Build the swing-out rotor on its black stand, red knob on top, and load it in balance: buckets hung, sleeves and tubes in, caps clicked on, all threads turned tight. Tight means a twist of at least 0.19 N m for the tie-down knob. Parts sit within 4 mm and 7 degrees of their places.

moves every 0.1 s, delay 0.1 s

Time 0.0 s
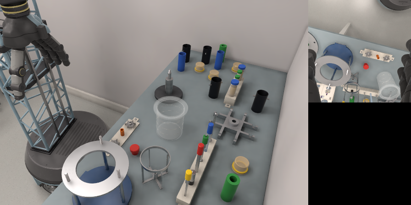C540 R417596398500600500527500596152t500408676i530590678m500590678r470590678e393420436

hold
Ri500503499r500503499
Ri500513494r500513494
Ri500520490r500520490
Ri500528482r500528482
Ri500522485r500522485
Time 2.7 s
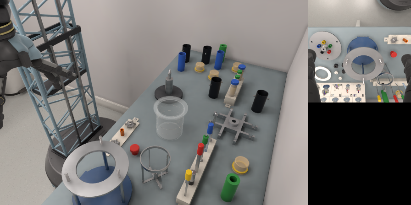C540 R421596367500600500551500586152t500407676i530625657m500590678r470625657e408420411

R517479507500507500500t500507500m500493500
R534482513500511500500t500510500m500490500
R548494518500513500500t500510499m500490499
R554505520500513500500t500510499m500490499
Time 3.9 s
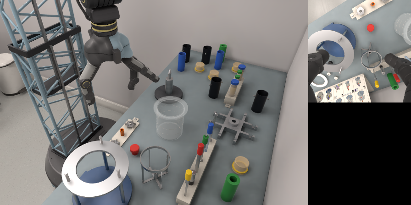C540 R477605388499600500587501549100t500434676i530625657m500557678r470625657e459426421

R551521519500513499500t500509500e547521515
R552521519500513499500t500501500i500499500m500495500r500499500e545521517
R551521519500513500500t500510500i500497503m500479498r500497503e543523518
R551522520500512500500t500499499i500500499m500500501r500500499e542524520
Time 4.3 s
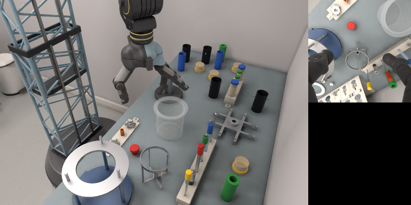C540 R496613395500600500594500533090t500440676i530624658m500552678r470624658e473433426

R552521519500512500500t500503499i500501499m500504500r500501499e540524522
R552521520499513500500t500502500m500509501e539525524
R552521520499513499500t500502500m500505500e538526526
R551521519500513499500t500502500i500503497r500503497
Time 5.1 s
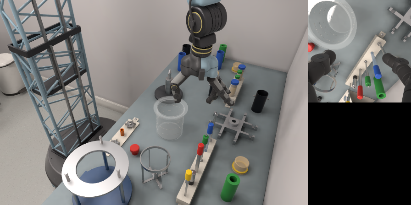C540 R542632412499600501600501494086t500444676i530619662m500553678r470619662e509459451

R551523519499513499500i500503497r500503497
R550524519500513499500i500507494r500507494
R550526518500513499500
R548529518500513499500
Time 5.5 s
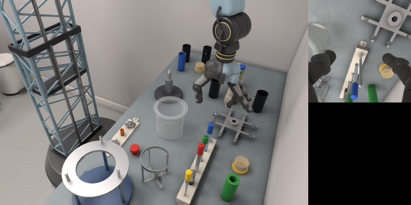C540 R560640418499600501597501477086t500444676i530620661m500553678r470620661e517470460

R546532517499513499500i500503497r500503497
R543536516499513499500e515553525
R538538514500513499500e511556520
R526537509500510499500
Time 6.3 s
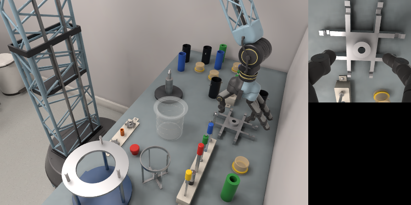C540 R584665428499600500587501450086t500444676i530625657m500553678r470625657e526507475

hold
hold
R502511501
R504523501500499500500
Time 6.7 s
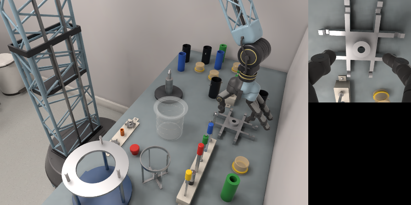C540 R584665427500600500587500451086t500444676i530625657m500553678r470625657e526506474

R503530501
R502526500t500502500m500499500
R500516500t500505500m500495500
R500507500
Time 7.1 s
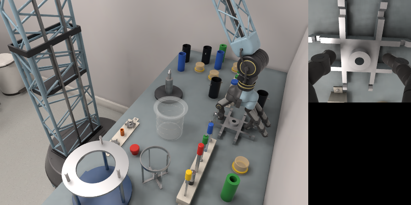C540 R586676428499600500587501451085t500445676i530625657m500553678r470625657e525518473

Rt500505500m500495500
Rt500505500m500495500
Rt500505500m500495500
Rt500505500m500495500
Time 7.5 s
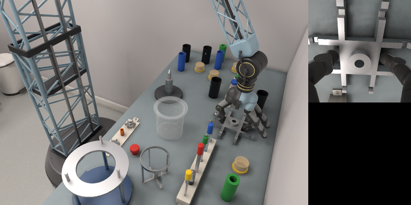C540 R586676428500600500587500451073t500450676i530625657m500547678r470625657e525519473

Rt500505500m500495500
Rt500501500m500498499
Rt500511499i500496503m500482497r500496503
Rt500522496i500493506m500466491r500493506
Rt500530492i500493506m500455485r500493506
Ri500492506r500492506
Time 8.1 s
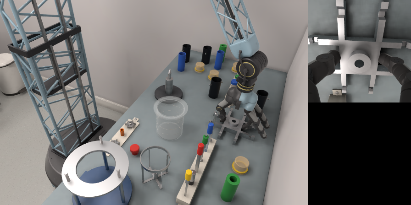C540 R586676428500600500587500451066t500454676i530620661m500543678r470620661e525519473

R500497500t500531492i500492506m500454484r500492506
R499485500i500492506r500492506
R497471502i500492505r500492505
R489459508i500492505r500492505
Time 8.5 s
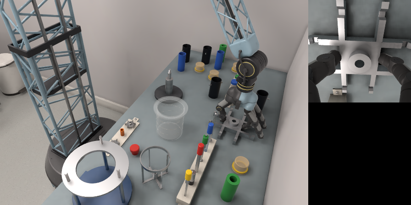C540 R585675428500600500587500451065t500455676i530612667m500543678r470612667e525518473

R478454516i500492505r500492505
R469457521i500492505r500492505e501435512
R464461524i500492504r500492504e499441512
R460466526501499501500e496446511
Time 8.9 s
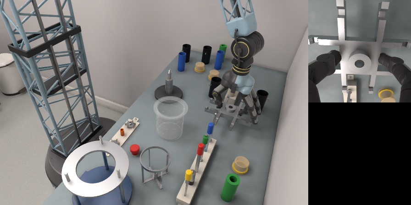C540 R578659433501600500587499451065t500455676i530603672m500543678r470603672e526494476

R460467527e494450508
R458471528i500494503r500494503e492455506
R458472528e490457505
R458473529e489459504
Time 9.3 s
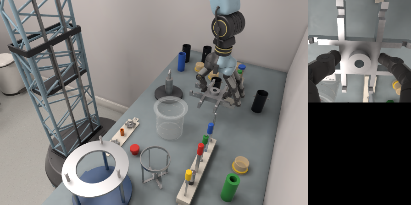C540 R560645446501600500588499452065t500454676i530602673m500543678r470602673e523468479

R458473529e488462504
R457473529e486463501
R457475529
R457476528
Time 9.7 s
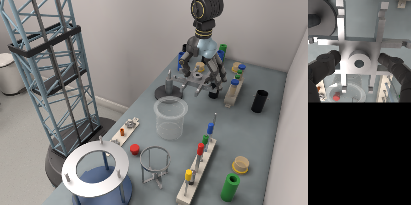C540 R545636456501600500588499452065t500454676i530602673m500542678r470602673e518456479

R456478529
R455483530500499501500
R456489529
R466501523
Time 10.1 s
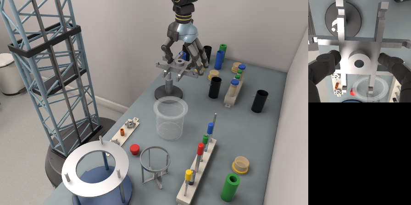C540 R527627468501600500588499452065t500454676i530602673m500542678r470602673e512443476

R479511514
R491511506
R497504502501500501500
hold
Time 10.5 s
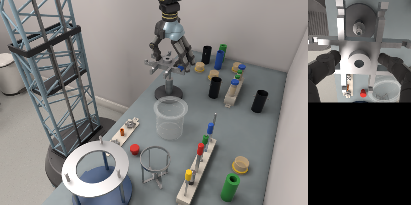C540 R517630475500600500588499453065t500454676i530602673m500542678r470602673e511445471

hold
R503502506500496500500
R507507513500491500500
R509510518500489501500
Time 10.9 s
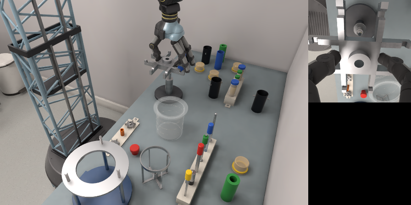C540 R517631476500600500589500454065t500454676i530602673m500542678r470602673e511446472

R509510517499489501500
R506511511499491500500
R502514504500494499500
R499515500
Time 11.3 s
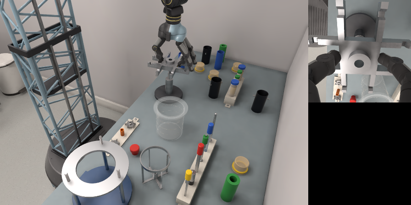C540 R521636483499600499595500468065t500454676i530602673m500542678r470602673e516450480

R499513499
R500512500
R500512501
R499516500
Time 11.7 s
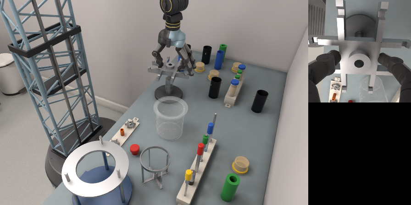C540 R521643483500600500595500470065t500454676i530602673m500542678r470602673e519459476

R499518499
R500517500
R501513501500500500500
R500507499
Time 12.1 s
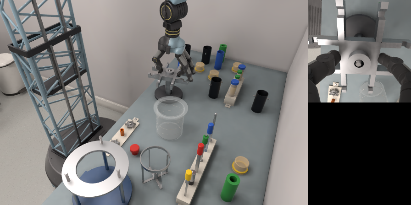C540 R520650483500600500595500470065t500454676i530601673m500542678r470601673e520465475

R500502499
hold
hold
R500501500t500516497i500497502m500476495r500497502
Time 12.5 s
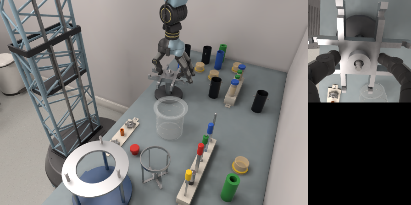C540 R520652483500600500595500470065t500454676i530601673m500542678r470601673e521467474

Rt500501500i500500501m500499500r500500501
R500501499t500499500i500499500m500501500r500499500
Ri500500499r500500499
Rt500499500i500499500r500499500
R500498500m500501500
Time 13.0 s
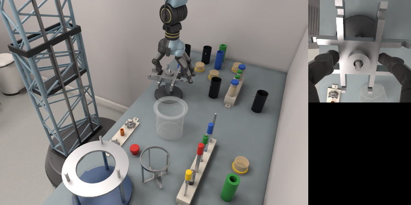C540 R521652483500600500595500470070t500451676i530602673m500544678r470602672e521467474

R500486500t500496500i500501500m500505500r500501500
R499471499t500492500i500511493m500511500r500511493
R496458492i500516489m500509500r500516489
R492455482t500503500i500521485m500497500r500520485
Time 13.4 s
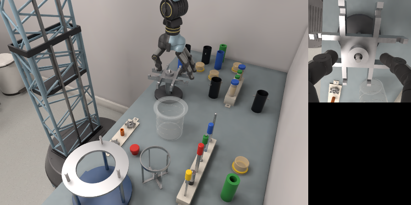C540 R520644482500600500595500470081t500446676i530607670m500550678r470607670e519461475

R486461468t500509500m500489500
R482471456t500512500m500488500
R479481448t500512500m500489500
R478487446t500512500m500495500
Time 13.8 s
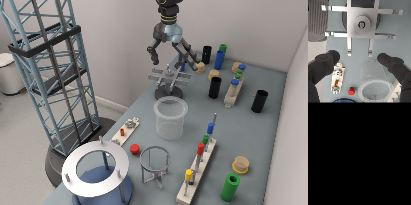C540 R514629465500600500595500470063t500455676i530625657m500541678r470624657e508444464

R477492446t500505500m500495500
R477495446t500505500m500496500r500501500
R478498445i500499501m500493499r500500501
R478499445t500512497i500496503m500482495r500496504
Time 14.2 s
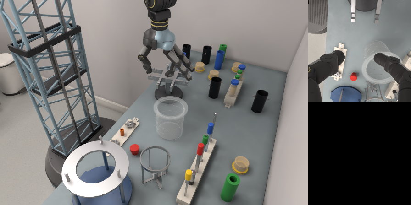C540 R505626446500600500595500470052t500461676i530625657m500536678r470625656e500441451

R478502446t500501500i500499500m500498500r500499501
R478506446t500500501i500501499m500504501
R478511447500498500500t500496501r500502498
R479516448500496500500
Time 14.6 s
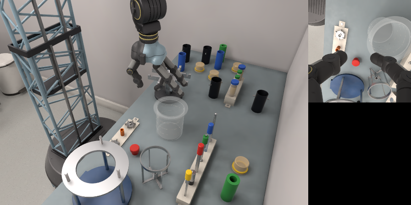C540 R496628423499600500596501471044t500464676i530624657m500532678r470624658e489443434

R480523451500495500500t500499500
R482531455500494499500
R485539461499494499500
R487546468499494500500
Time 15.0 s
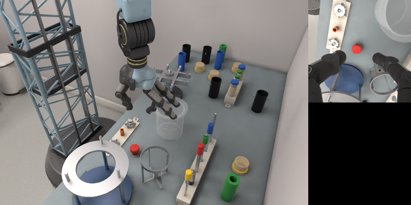C540 R488639404500600501598500478048t500463676i530625657m500534678r470625657e480452418

R491551477499494500500
R494552485500494499500
R497545492500495499500
R498534496499496499500
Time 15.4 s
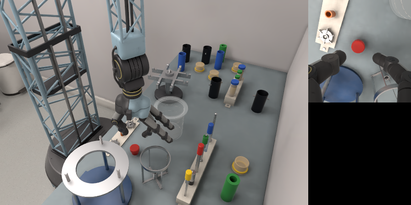C540 R484659395500600501599501487048t500463676i530625657m500534678r470625657e476472407

R501519500
hold
hold
R499499500500500500500
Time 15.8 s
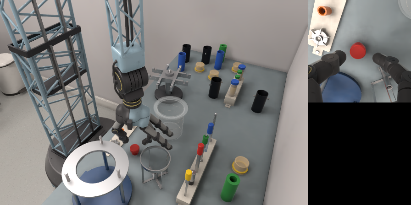C540 R484666395500600500599500489048t500463676i530625657m500534678r470625657e477482405

hold
R500501500
R499508499
R498516497
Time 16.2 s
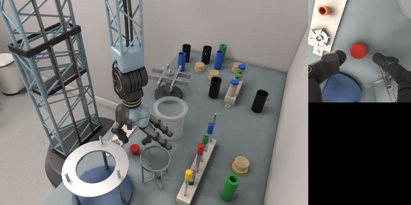C540 R484667394500600500599500489048t500463676i530625657m500534678r470625657e477482405

R498520498
R499519499t500502500m500498500
R500512500t500505500m500495500
R499506501
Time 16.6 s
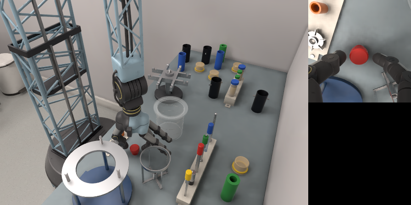C540 R483675394500600501599500489045t500465676i530625657m500533678r470625657e476490403

R500501500t500505500m500495500
Rt500505500m500495500
Rt500505500m500495500
Rt500505500m500495500
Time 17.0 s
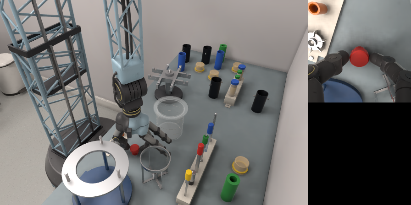C540 R483675394500600500599500489035t500470676i530625657m500528678r470625657e476490403

Rt500501500m500499500
Rt500507498i500497503m500488496r500497503
Rt500514495i500493506m500478491r500493506
Rt500519493i500493506m500471488
R500497500i500492506r500492506
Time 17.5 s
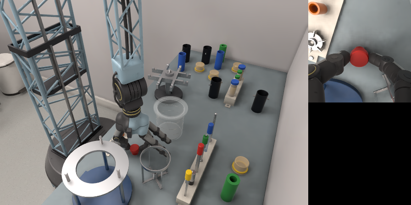C540 R483675394500600500599500489030t500472676i530621660m500525677r470621661e476490403

R500485500t500519493i500492506m500472489r500492506
R500470500i500492506r500492506
R500455500i500492505r500492505
R500446502t500518494i500492505r500492505
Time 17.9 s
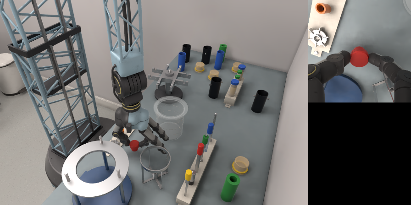C540 R483664394500600500599500490029t500472675i530611668m500525677r470610668e476480404

R501442503i500492505r500492505
R502443505501499500500i500492505r500492505
R503450507501495501500i500493504r500493504e499453519
R503458509500489501500e501460520
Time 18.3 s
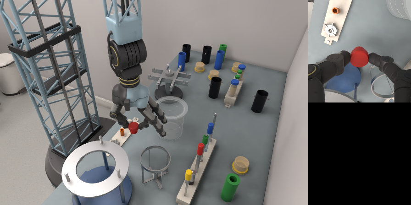C540 R484644395501600500600499491029t500472675i530602673m500525677r470602673e473462408

R505467512500484501500e501468518
R505473513500482500500i500498501r500498501e500474515
R507482518501481500500e506482515
R509490523501480500500e511489515
